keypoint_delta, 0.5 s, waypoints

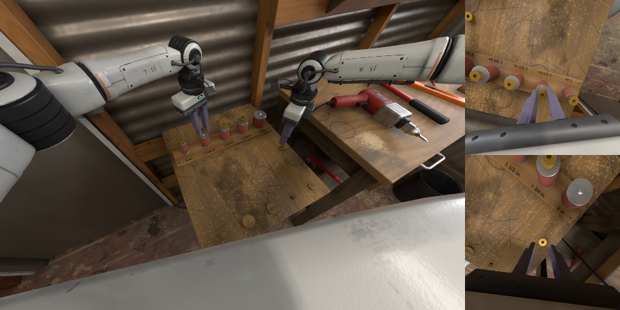R 204 450 399, 0 100 -1, 54 0 84, 39. L -112 421 408, 0 100 0, -64 -1 -77, 24. Base. Head -12 55. Camera 1276, 0 82 57, 100 0 0

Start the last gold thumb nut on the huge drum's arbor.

R500500500 L500505499502499515500499488 E499500
